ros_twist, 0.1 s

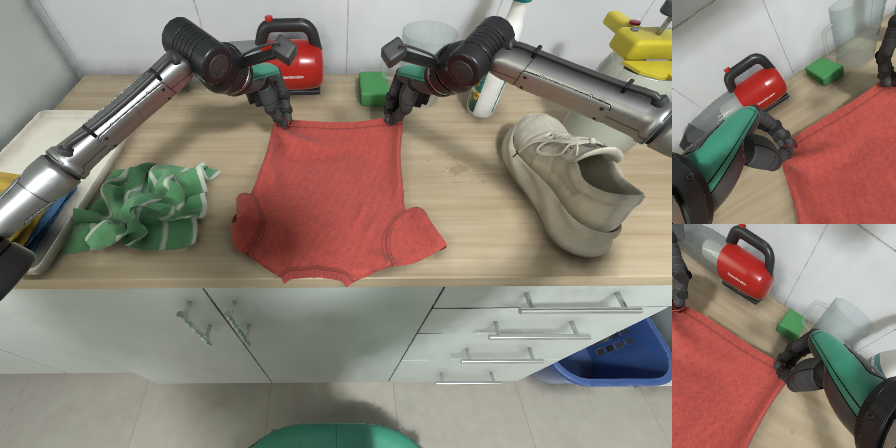R 652 -108 934, 8 21 -97, 99 12 11, 0, tips 16 47 122, 24 53 125, 6 53 124, -10 43 56, -22 42 51. L 650 100 937, 8 -22 -97, -99 10 -11, 0, tips 16 -40 124, 23 -52 125, 8 -53 125, -10 -43 56, -22 -42 51. Base. Head 0 46. Camera 129 0 1295, 61 0 -79, 0 -100 0

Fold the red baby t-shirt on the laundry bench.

right_twist: {linear: {x: 0.000, y: 0.000, z: 0.000}, angular: {x: 0.00, y: 0.00, z: 0.00}}
right_gripper: {position: 0.001}
right_thumb: {thumb_x: 0.000, thumb_y: 0.000, thumb_z: 0.000}
right_index: {index_x: 0.000, index_y: 0.000, index_z: 0.000}
right_middle: {middle_x: 0.000, middle_y: 0.000, middle_z: 0.000}
right_ring: {ring_x: 0.000, ring_y: 0.000, ring_z: 0.000}
right_little: {little_x: 0.000, little_y: 0.000, little_z: 0.000}
left_twist: {linear: {x: 0.000, y: 0.000, z: 0.000}, angular: {x: 0.00, y: 0.00, z: 0.00}}
left_gripper: {position: 0.000}
left_thumb: {thumb_x: 0.000, thumb_y: 0.000, thumb_z: 0.000}
left_index: {index_x: 0.000, index_y: 0.000, index_z: 0.000}
left_middle: {middle_x: 0.000, middle_y: 0.000, middle_z: 0.000}
left_ring: {ring_x: 0.000, ring_y: 0.000, ring_z: 0.000}
left_little: {little_x: 0.000, little_y: 0.000, little_z: 0.000}
cmd_vel: {linear: {x: 0.000, y: 0.000}, angular: {z: 0.00}}
head: {pan: 0.00, tilt: 0.00}
